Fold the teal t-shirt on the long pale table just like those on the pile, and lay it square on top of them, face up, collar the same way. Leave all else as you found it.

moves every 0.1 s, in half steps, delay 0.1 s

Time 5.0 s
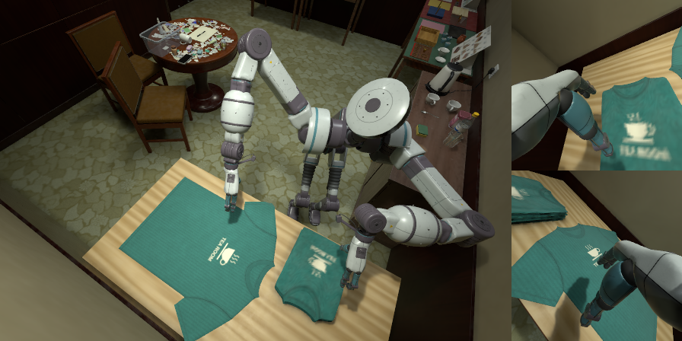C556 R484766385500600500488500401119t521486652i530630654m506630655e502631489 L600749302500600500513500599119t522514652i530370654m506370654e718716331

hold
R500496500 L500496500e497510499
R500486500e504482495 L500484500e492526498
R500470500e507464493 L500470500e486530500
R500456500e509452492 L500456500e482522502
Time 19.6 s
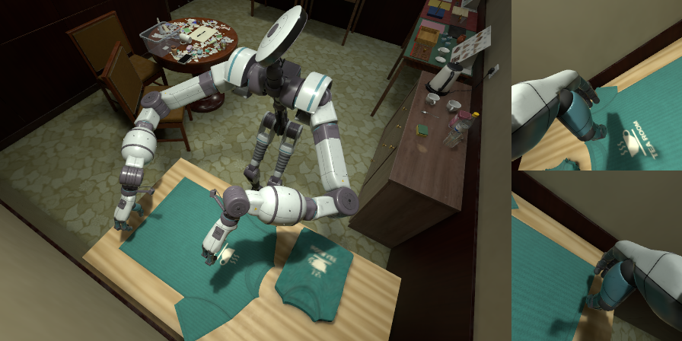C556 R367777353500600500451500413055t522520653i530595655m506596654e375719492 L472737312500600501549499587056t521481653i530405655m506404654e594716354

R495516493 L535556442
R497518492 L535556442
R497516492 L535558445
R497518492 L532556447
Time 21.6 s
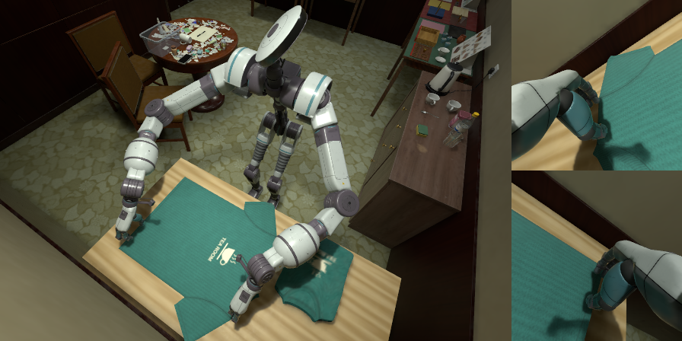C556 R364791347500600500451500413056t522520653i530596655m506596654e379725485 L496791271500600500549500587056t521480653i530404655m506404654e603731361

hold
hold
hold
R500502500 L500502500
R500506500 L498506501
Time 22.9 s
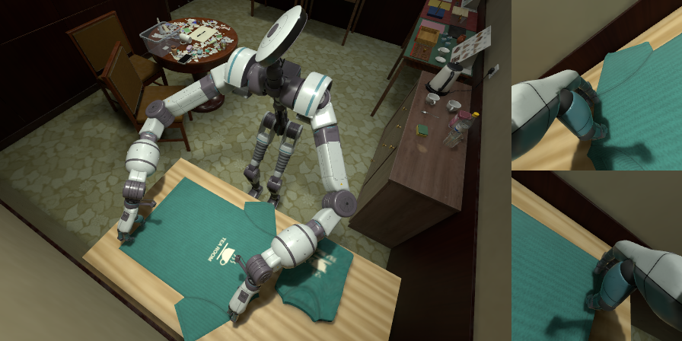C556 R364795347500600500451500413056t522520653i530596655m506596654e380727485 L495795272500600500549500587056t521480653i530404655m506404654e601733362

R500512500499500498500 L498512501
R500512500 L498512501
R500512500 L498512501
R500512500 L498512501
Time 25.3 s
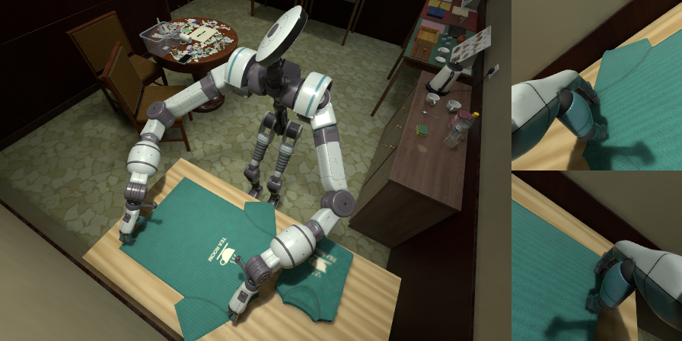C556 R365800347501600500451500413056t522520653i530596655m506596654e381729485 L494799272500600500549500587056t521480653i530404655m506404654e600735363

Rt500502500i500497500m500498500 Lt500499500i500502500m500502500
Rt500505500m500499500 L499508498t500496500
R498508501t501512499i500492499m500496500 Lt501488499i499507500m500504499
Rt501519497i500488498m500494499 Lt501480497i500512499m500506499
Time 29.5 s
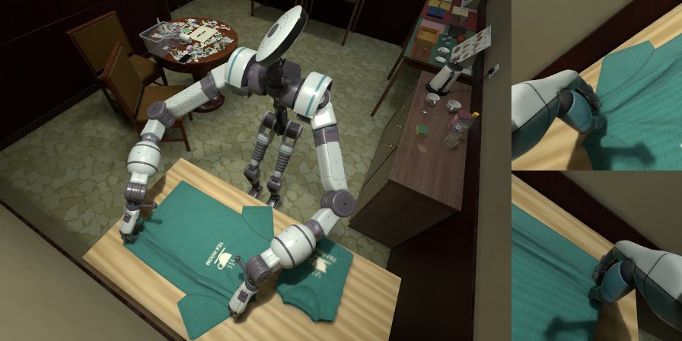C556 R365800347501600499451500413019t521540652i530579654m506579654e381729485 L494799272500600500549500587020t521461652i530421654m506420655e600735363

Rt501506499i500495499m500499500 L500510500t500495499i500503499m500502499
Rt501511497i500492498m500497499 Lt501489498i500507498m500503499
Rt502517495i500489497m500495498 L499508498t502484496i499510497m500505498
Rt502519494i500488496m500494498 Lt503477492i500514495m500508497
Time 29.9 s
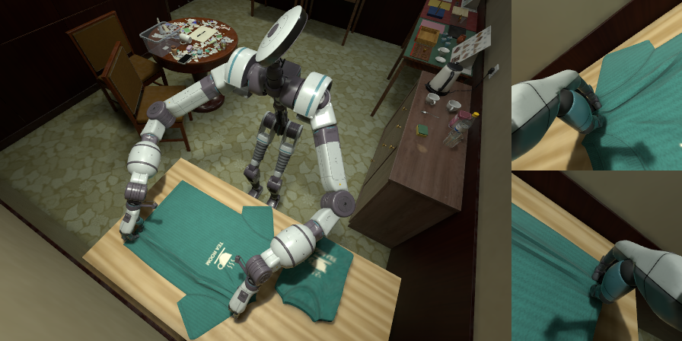C556 R365800347501600499451500413008t522547651i530573653m506577653e381729485 L494799273500600500549500587010t522455651i530425653m506423654e600735363

Rt502520492i500487495m500493498 Lt503475490i500516494m500509497
R501508502t502522490i499484494m500493498 L500506500t503476489i500516494m500508497
R501510502m500494498
Rt502519492i499485495m500496499 L500508500t502478490m501508497
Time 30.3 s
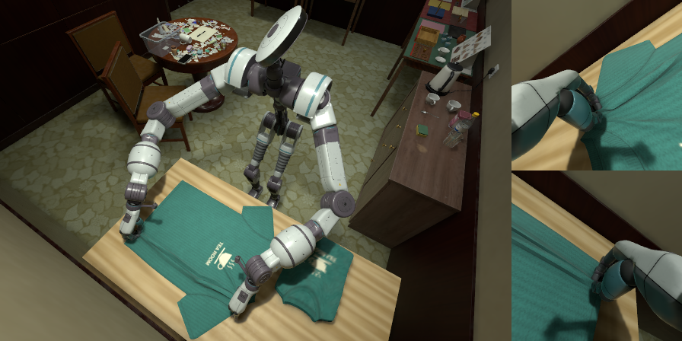C556 R365800347501600499451500413000t523553649i530571652m506571651e381729485 L494800272500600500549500587001t523449650i530428653m506427653e600736363

R498510501t502516493i500486495 Lt502481492i499514495m501507498
Rt502513495i501488496m500498500 Lt502483494i499513496
R498512501 Lt502480492i499515495
Rt501515495i500487496 L500510500t502478491i499516494m500508497
Rt502520492i499484494m500496499 Lt503474488i499519492m500510496
Rt503527487i499479491m500493497 Lt503470486i499521491m500511495
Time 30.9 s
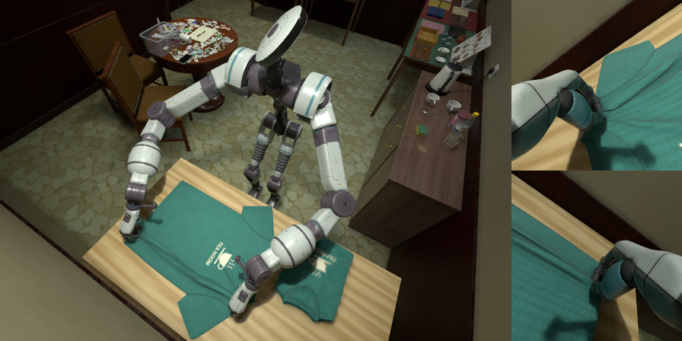C556 R365800347500600499451499413000t523553650i530570653m506569652e381729485 L494799272500600500549501587001t522450651i530429653m506428653e600736363

Rt503529486i499478490m501492497 Li499522491
R498512501i499477490 L501508497t504469485
Lm501511495
Rt505529486m500493497 Li502523490
L502510499m501511495
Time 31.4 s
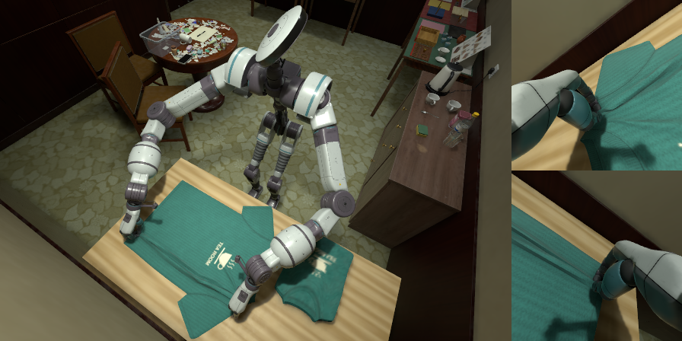C556 R365800347501600499451499413000t520553650i524571653m506567652e381729485 L494799272499600500549501587000t521449651i527429653m506429653e600736363

Ri504476490 Lt505468485
hold
Rm501492497 Lm500512495
R497512502t506530485
R498508504m501492496 L500506500
R499504506i504475490 L502502503i499524490
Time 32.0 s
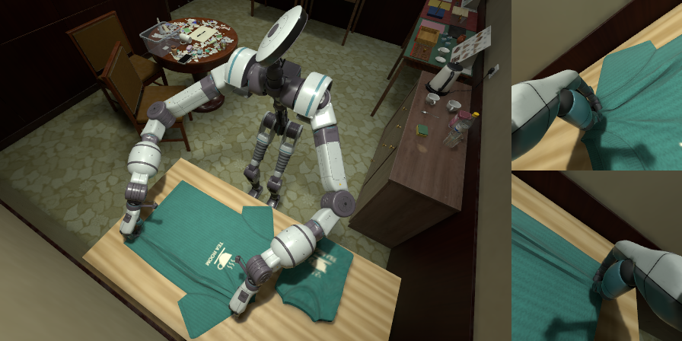C556 R365800347501600499451499413000t521553651i525570654m506567652e381729485 L494799272499600500549501587000t522449651i530429654m506429654e601736363

R501498509 L503494505
R502490511503502501500t505531485 L506486508
R506480513i503475489 L507476510t506467484m501511495
R507472514m500492496 L508472512
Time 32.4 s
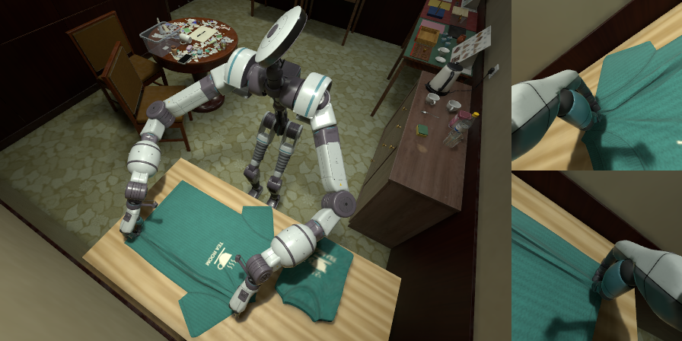C556 R365799348501600500451500413000t521553651i526570654m506567652e380729486 L495798273500600500549500587000t520450651i524429654m505430653e602735363

R510468518t505532484 L510468515m501511495
R509468520 L511466519502500499500
R510464522m501492496 L513462523
R512462525 L515462526
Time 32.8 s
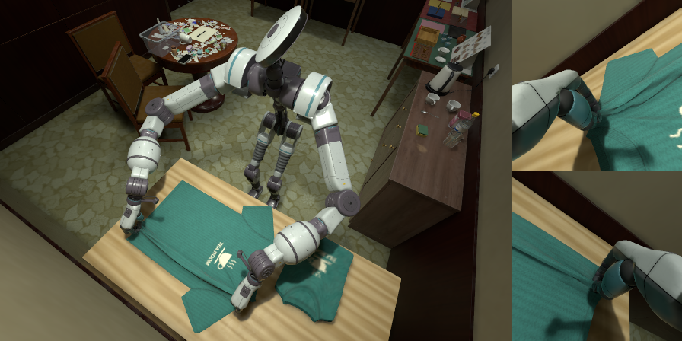C556 R367793352500600500451500413000t521553651i525570654m505566652e379727490 L497792276500600500549500587000t520450651i525429654m505430653e606733363

R515460529503500501500 L516462528
R517462529e486478526 L516462530
R516462530e485476527 L517462529m501511495
R516462530 L517462529e533480502
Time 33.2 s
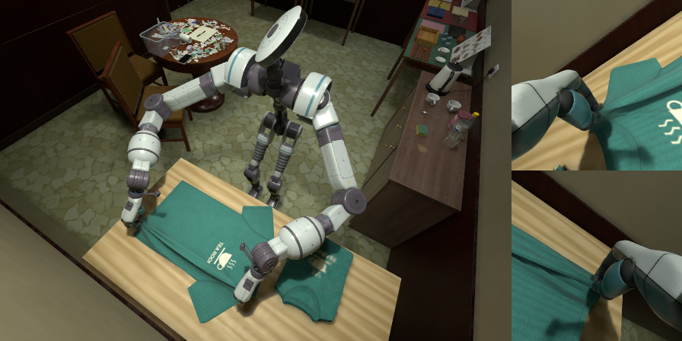C556 R370785357499600501451500413000t521553651i525570654m506566652e376723495 L500784282500600500549500587000t520450651i525429654m505431653e612731364

R517464532 L519464531e533480502
R519462531 L517462532i504524489e531480503
R517464532 L520464533t506466484
R517464532 L519464531
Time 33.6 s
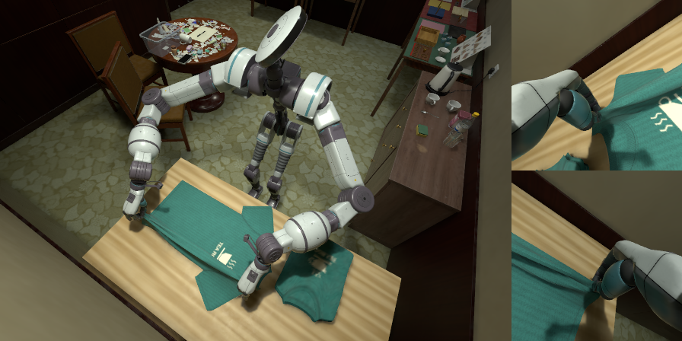C556 R373777363499600501451500413000t521553651i525570654m506566652e373719501 L503776288500600500549500587000t520450651i525429654m505431653e619727364

R518464534 L519462531
R518464534 L517464532i504525489m501511495
R517464532 L519464531
R517462532 L519464531
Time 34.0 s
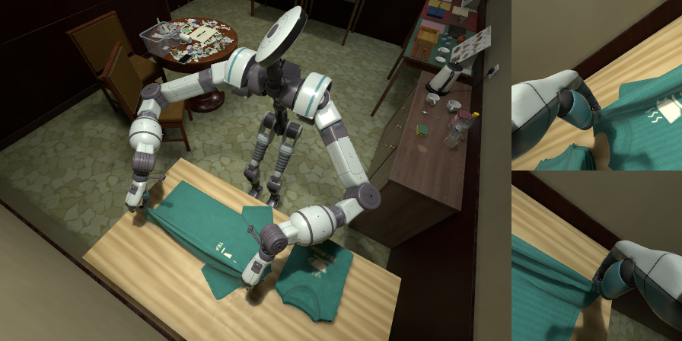C556 R376771369499600501451500413000t521553651i525570654m506566652e372716507 L506770294500600500549500587000t521449652i525429654m505431653e625724366

R519462531 L519464531
R517462532 L517462532
R517464532 L517462532
R517464532 L519462531
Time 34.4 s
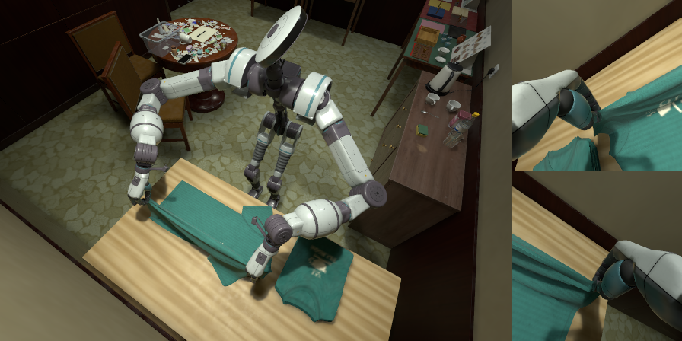C556 R380762376500600501451500413000t521553651i525570654m506566652e370713512 L510761301500600500549500587000t520449652i524429654m505432653e630721367

R517464532 L519464531
R519462531e494476526 L519464531e525476505
R517462532 L517464532
R517462532 L517462532
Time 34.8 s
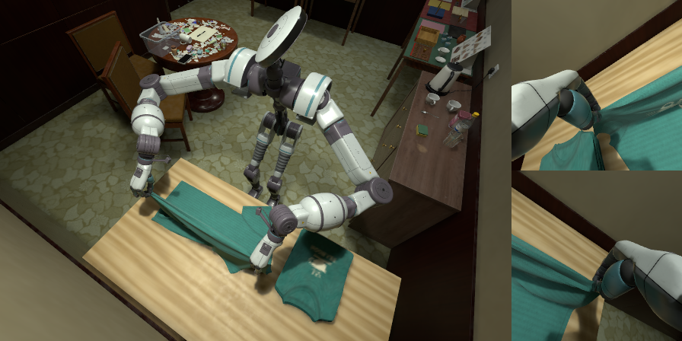C556 R384755383499600501451501413000t521553651i525570654m506566652e369710518 L514754307500600500549500587000t520449652i525429654m505432653e635718368

R517466532 L519462531
R517464532 L519462531
R519466531 L519466531
R516468530 L515468529
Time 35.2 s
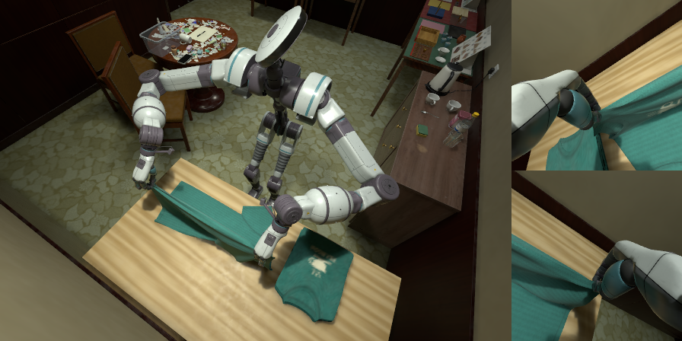C556 R387748389499600501451501413000t521553651i525570654m506566652e368706522 L518746313500600500549500587000t520449652i525429654m505432653e640714370

R515472526 L515472526
R510474522 L513476523
R511478519500500500500 L511480519
R510482518 L508482516
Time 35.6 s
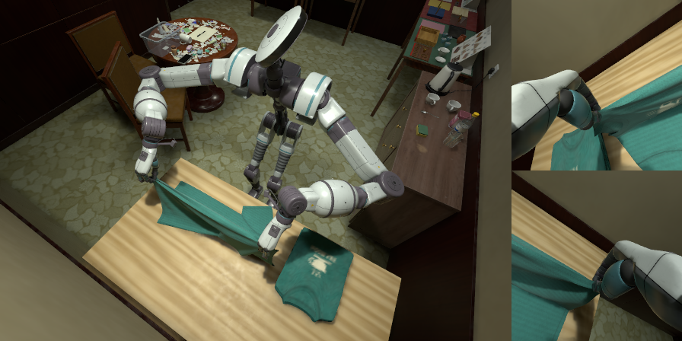C556 R390741394499600501451500413000t521553651i525570654m506566652e368703526 L521741319500600500549500587000t520449652i525429654m505432653e644711371

R509488513 L508486512
R504490509 L507488510
R503494505
hold
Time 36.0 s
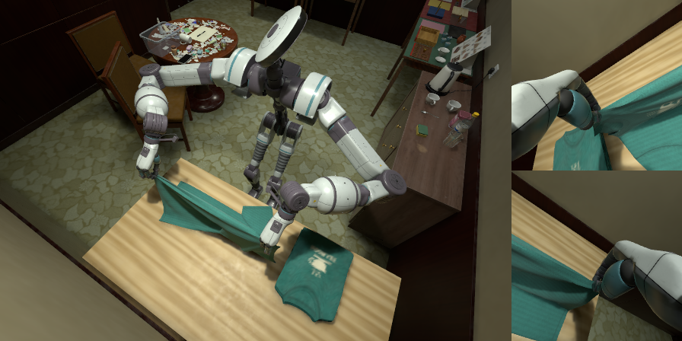C556 R392739397499600501451500413000t521553651i525570654m506566652e368702529 L522738322500600500549500587000t520449652i525429654m505432653e645709372

L500500500
hold
hold
hold
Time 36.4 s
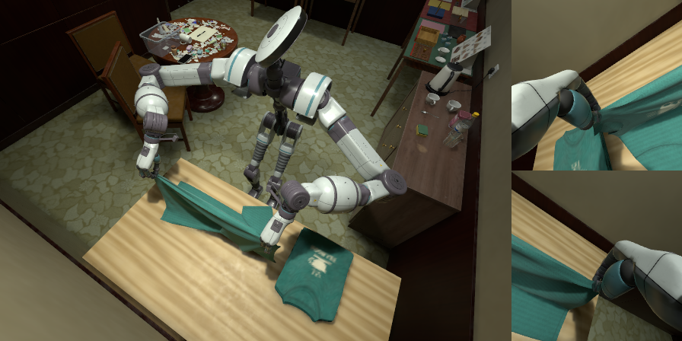C556 R392738397499600501451500413000t521553651i525570654m506566652e368701529 L523737322501600500549499587000t520449652i525429654m505432653e645709372

hold
hold
hold
hold
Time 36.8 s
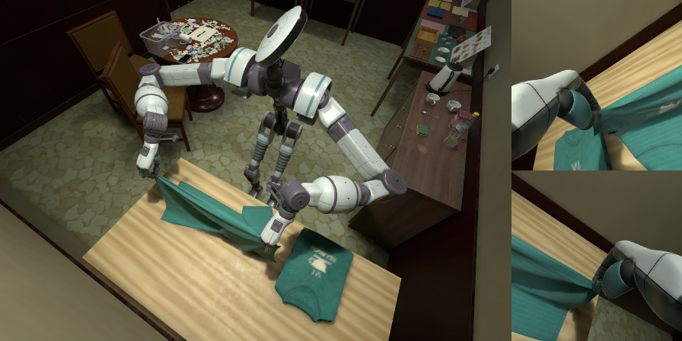C556 R392738397499600501451500413000t521553651i525570654m506566652e368701529 L523737322501600500549499587000t520449652i525429654m505432653e645709372

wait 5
R498502497 L498502497
R495506493 L496506491
R492510488 L494510487
R490512485 L492512484
R489516481 L489514481
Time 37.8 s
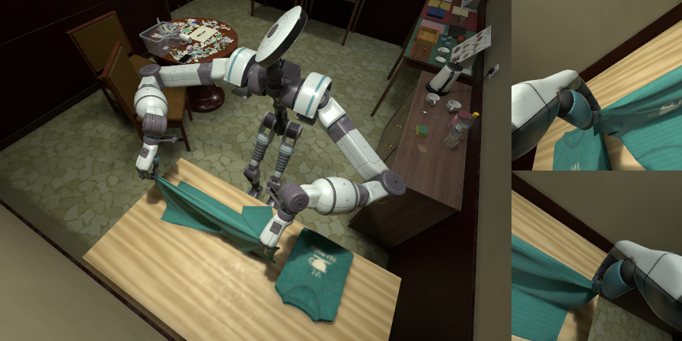C556 R391739396499600501451501413000t521553651i525570654m506566652e368702528 L522739320501600501549499587000t520449652i525429654m505432653e644710371

R489518481e499502488 L487518477
R487520477 L486522476
R485520474 L485524471498500501500
R483526468 L484526470e483508492
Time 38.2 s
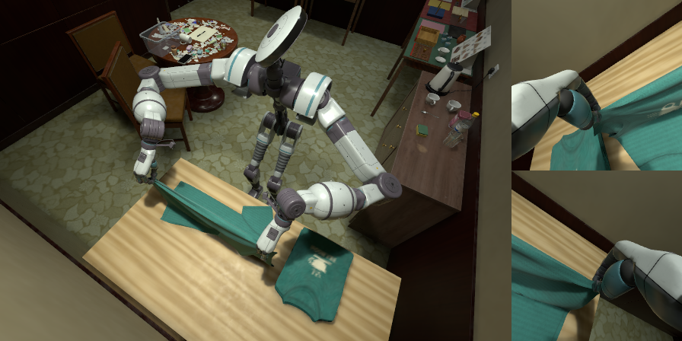C556 R389743392500600501451501413000t521553651i525570654m506566652e368703525 L519742316501600501549499587000t520449652i525429654m505432653e641712370

R482528466 L482528466
R478530464 L480528463
R478532464 L479530461
R479532461497500499500 L479530461
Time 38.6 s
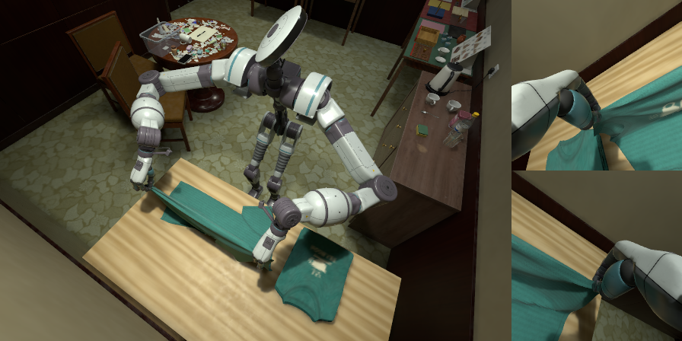C556 R385749385500600501451501413000t521553651i525570654m506566652e368706520 L515748309500600500549500587000t520449652i525429654m505432653e637714368

R479530461 L480532463
R477530463 L480532463
R480530463 L480530463
R478530464 L480528463
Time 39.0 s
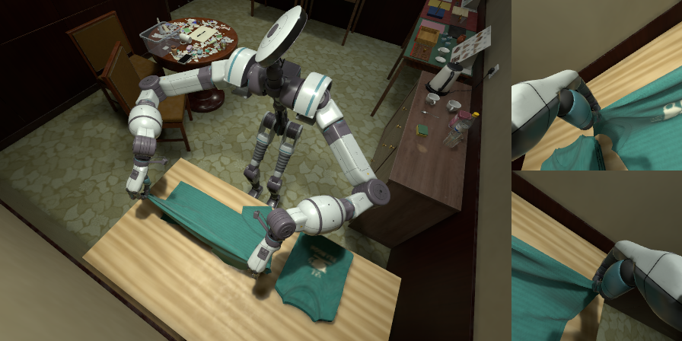C556 R380755377500600500451500413000t521553651i525570654m506566652e369710514 L511754301500600501549499587000t520449652i525429654m505432653e631718366

R479530461 L480530463
R477528463e505510468 L480530463
R479530461e505510468 L480530463e473508492
R477528463e507510468 L480528463
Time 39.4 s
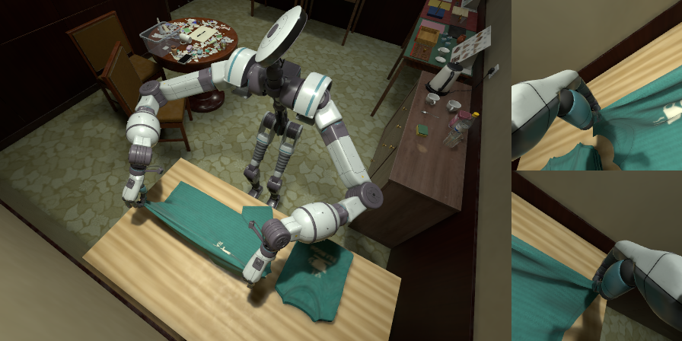C556 R376761369500600501451501413000t521553651i525570654m506566652e371713507 L507760294500600501549499587000t520449652i525429654m505432653e625721365

R479528461 L480526463
R477528463 L481528465
R479528459 L480528463
R477524460 L479526461
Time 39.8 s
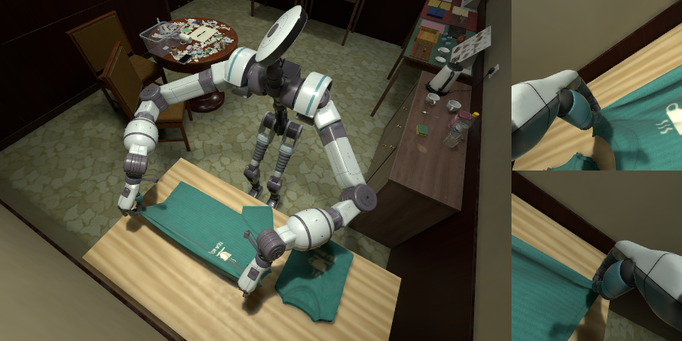C556 R372767362500600500451501413000t521553651i525570654m506566652e372716501 L503766286500600501549499587000t520449652i525429654m505432653e618723363

R477524460 L479526461
R476524461 L480526463
R477526460 L480526463
R479526461 L481526465
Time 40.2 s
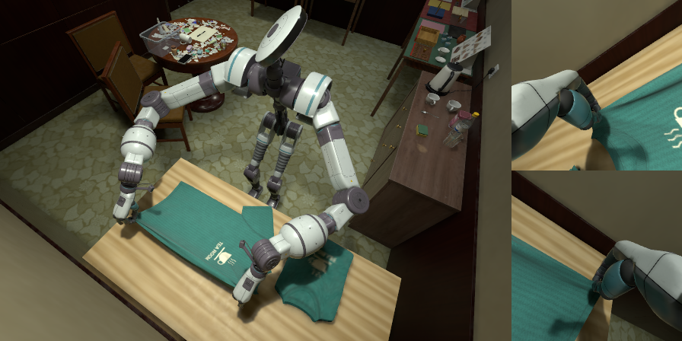C556 R367772353501600500451501413000t521553651i525570654m506566652e375718493 L498771279500600501549499587000t520449652i525429654m505432653e611725361

R479526461e511504463 L482528466
R480528463 L484528470
R478528464 L485530474
R482534466 L487530477
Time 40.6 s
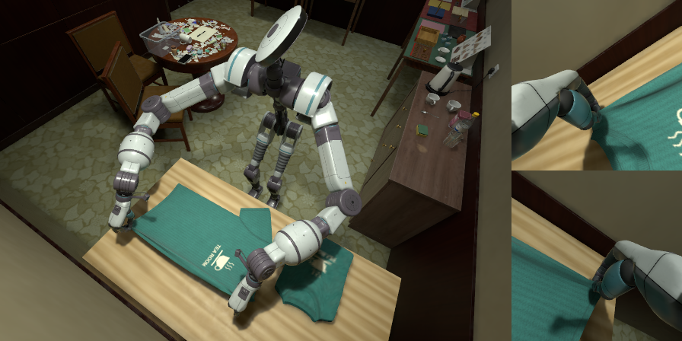C556 R363777346501600500451500413000t521553651i525570654m506566652e377720485 L495777272500600501549499587000t520449652i525429654m505432653e604727360

R481534469 L488534482
R486538476 L491534487e486506500
R490540485 L495534493
R503540505 L501528504
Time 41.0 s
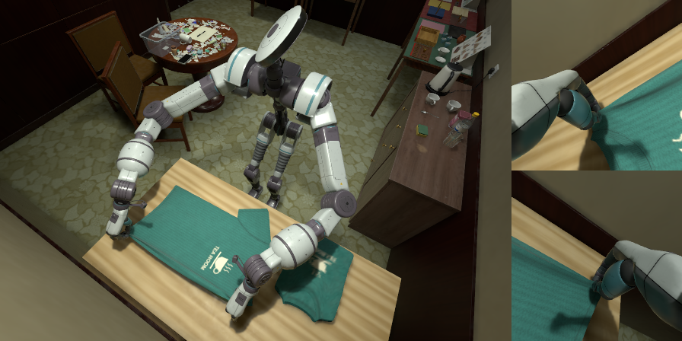C556 R360785340501600500451501413000t521553651i525570654m506566652e381722478 L492783269500600500549500587000t520449652i525429654m505432653e599729360

R514536524 L505524514
R520532537 L510518518
R521526541 L508510519
R520522537e489504537 L507510517
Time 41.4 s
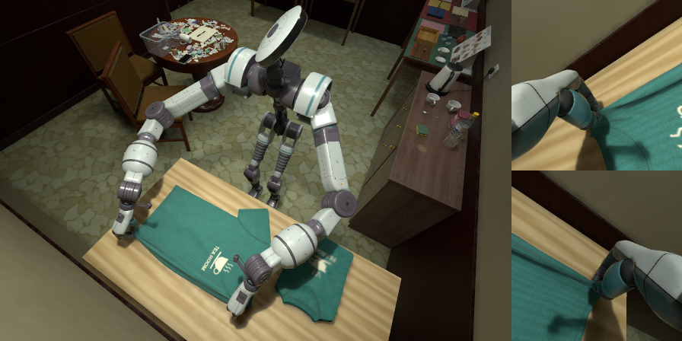C556 R362792345500600500451500413000t521553651i525570654m506566652e381726482 L493788271500600500549500587000t520449652i525429654m505432653e600731361

R518520534 L507508514
R516516528 L506506513
R515512526 L508504512
R514510524 L505504511
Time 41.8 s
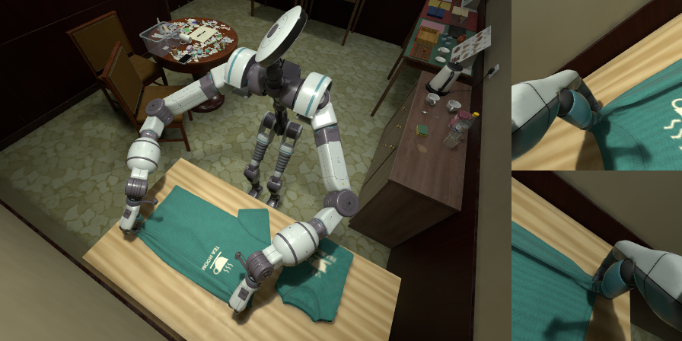C556 R366795351500600500451500413000t521553651i525570654m506566652e379727489 L495789274500600500549500587000t520449652i525429654m505432653e603732362

R512508521 L504502509
R510506518 L503500508
R506504513 L502500506
hold
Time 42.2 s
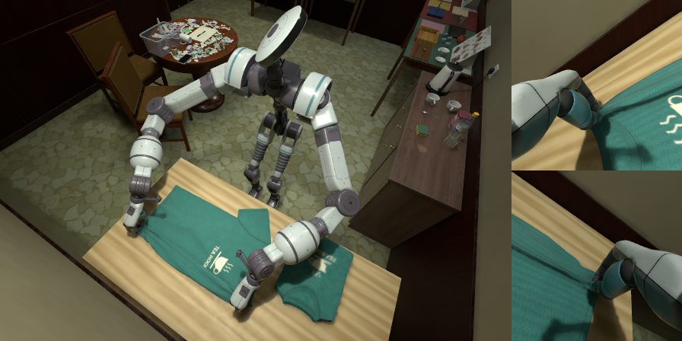C556 R368797355500600500451500413000t521553651i525570654m506566652e378728493 L496790276500600500549500587000t520449652i525429654m505432653e605733363

R501500502 L501500502
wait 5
Rt504522490i504482492m500498498
Rt501495500i504504499m500514502
Rt500471502i503522500m500525502
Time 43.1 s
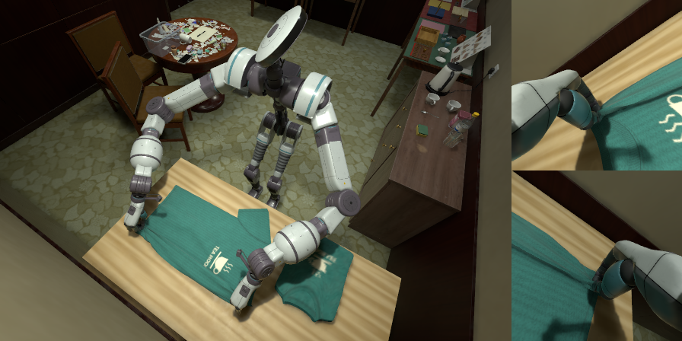C556 R369797356500600500451500413000t521553651i526570654m506566652e378728494 L496790276500600500549500587000t520449652i525429654m505432653e605733363

Rt499465502i501525500m500523502
Rt499470502i501523501m500518501
Rt500487500i500510500
Rt500497500i500503500
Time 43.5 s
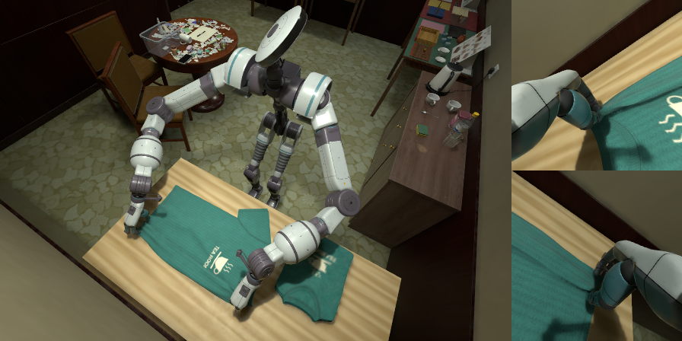C556 R369797356500600500451500413050t522522653i530594654m506592654e378728494 L496790276500600500549500587000t520449652i525429654m505432653e605733363

hold
Ri500499500
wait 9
R498498501
hold
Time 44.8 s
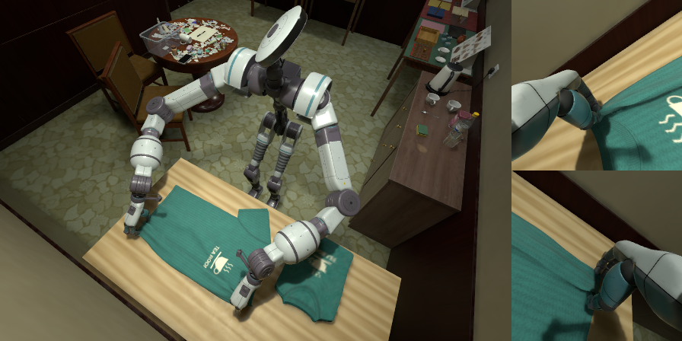C556 R369797356500600500451500413056t521519653i530596654m506596655e378728494 L496790276500600500549500587000t520449652i525429654m505432653e605733363

R498494501
R499492498
R496486498
R496484498
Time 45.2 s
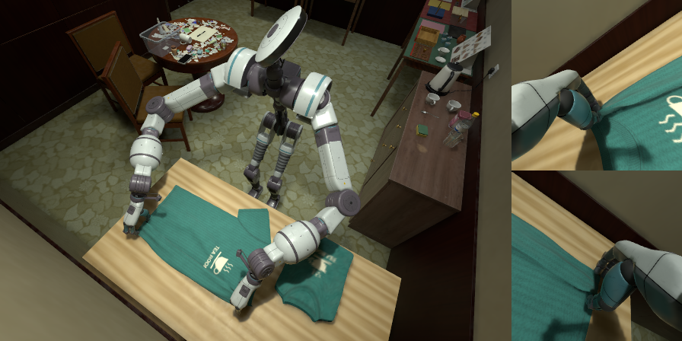C556 R368796356500600500451500413056t521519653i530596654m506596655e378728494 L496790276500600500549500587000t520449652i525429654m505432653e605733363

R495482496
R495480496500498500500
R492480496
R491478497
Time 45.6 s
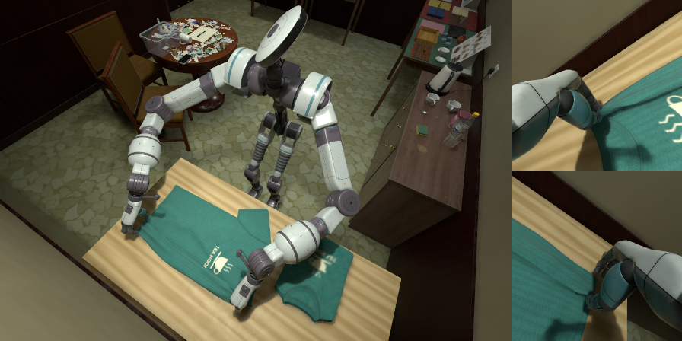C556 R367792355500600500451500413056t521519653i530596654m506596655e378727493 L496790276500600500549500587000t520449652i525429654m505432653e605733363

R492478496
R492478496
R492478496
R489478495
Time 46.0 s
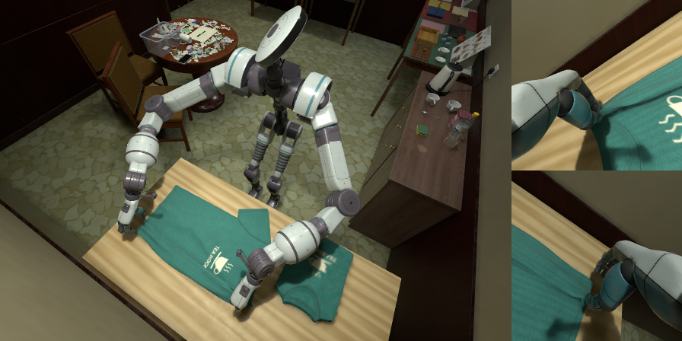C556 R366788354500600500451500413056t521519653i530596654m506596655e377725493 L496790276500600500549500587000t520449652i525429654m505432653e605733363

R492482496
hold
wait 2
R501500502 Lt505469485i504523490m501509495
R503500505500496500500 Lt503488494i504509496m501497499
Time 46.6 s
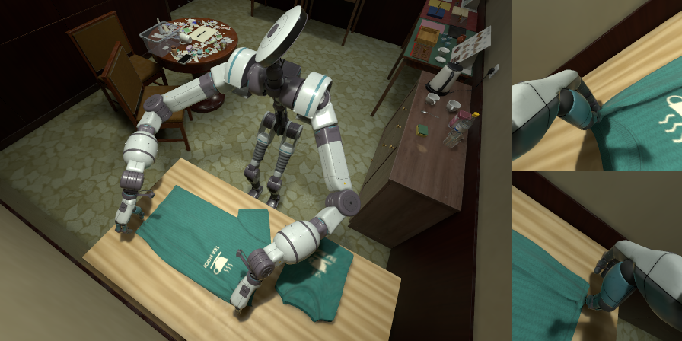C556 R364785353500600500451500413056t521519653i530596654m506596655e377724492 L496790276500600500549500587000t520449652i525429654m505432653e605733363

R506498508500494500500e494490509 Lt501517501i503486500m501483501
R508498512500492500500 L500500500t500531502i503476500m501477501
R509498513500492500500 Lt499534502i502473501m500478501
R512502514502490499500 Lt500520501i501484501m500485501
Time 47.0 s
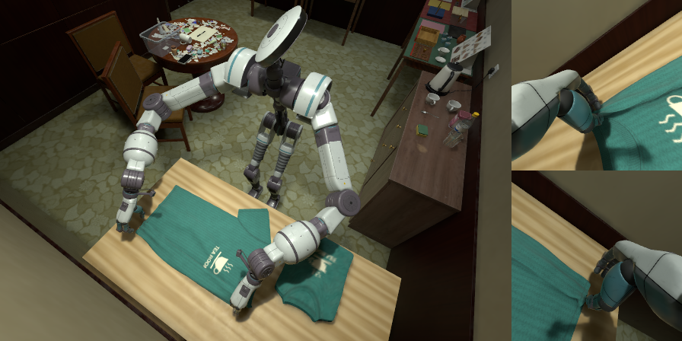C556 R365784355500600500454500411056t521519653i530596654m506596655e376722494 L496790276500600500549500587023t522461652i529418654m506418654e605733363

R513498515502488499500 Lt500506500i500496501m500493501
R514498517500486500500 Li500501500m500498500
R515498521500484500500
R519498524500482500500 L499498503
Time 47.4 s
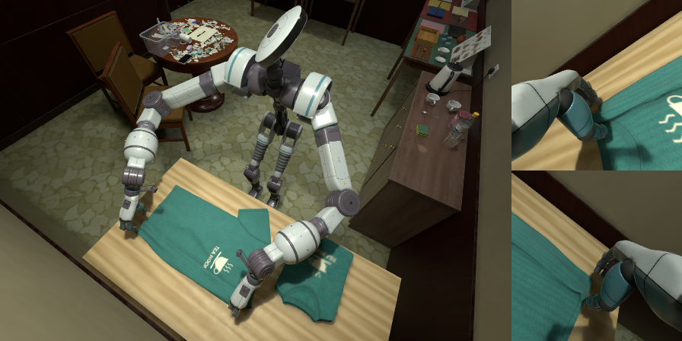C556 R368784358500600500462500408056t521519653i530596654m506596655e375722497 L496790276500600500549500587057t521481653i530403655m506404655e605733363

R519496524500480500500 L499494503
R521500527501480497500 L501488502
R521500527501480497500 L502480503
R521500527502478499500 L505472507
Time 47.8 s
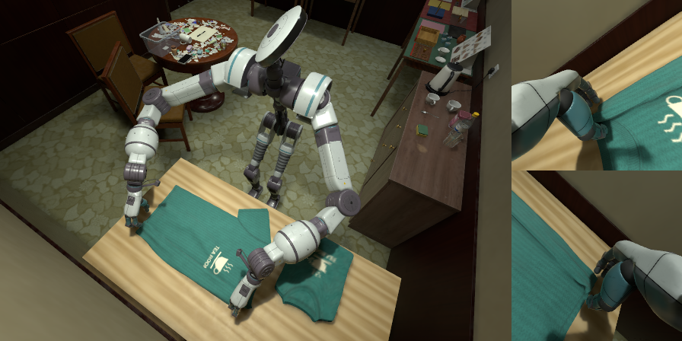C556 R372784363500600500474500403056t521519653i530596654m506596655e374721503 L496789276500600500549500587056t522481653i530404654m506404654e606733363

R521498527500478500500 L505474511500498500500
R521498527500478500500 L505478514500496500500
R522500529502480499500 L505486521500492500500
R519500528502480499500 L508488526500492500500e521494503
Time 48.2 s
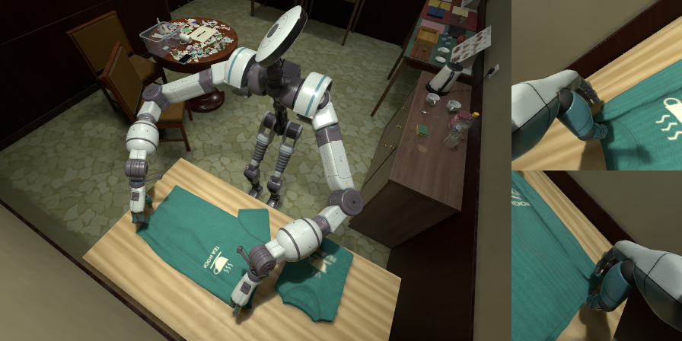C556 R376784368499600500489500401056t521519653i530596654m506596655e372719508 L497784278500600500548500588056t522481653i530404654m506404654e608731363

R521500527501478497500 L512492535500490500500
R521500527501478497500e494486523 L517492542500490500500
R521498527502478499500 L518492551500490500500
R521498527500480500500 L521490556502490499500
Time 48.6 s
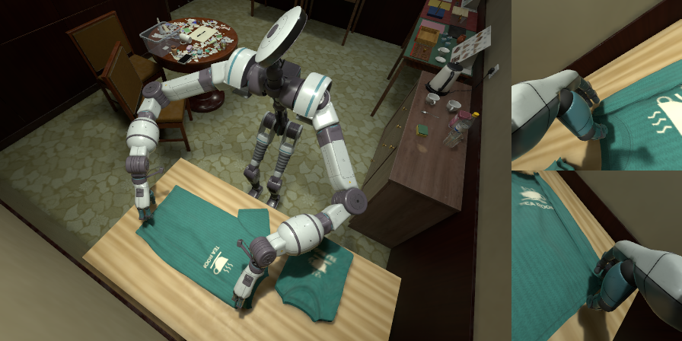C556 R380784374500600500504500400056t521519653i530596654m506596655e371718513 L499782285500600499542501591056t522481653i530404654m506404654e613731364

R522502529500480500500 L520492561502490499500
R519502528502478499500 L521494566502492499500
R521500527502478499500 L522494567502492499500
R521500527502478499500 L525496568502490499500e536496514
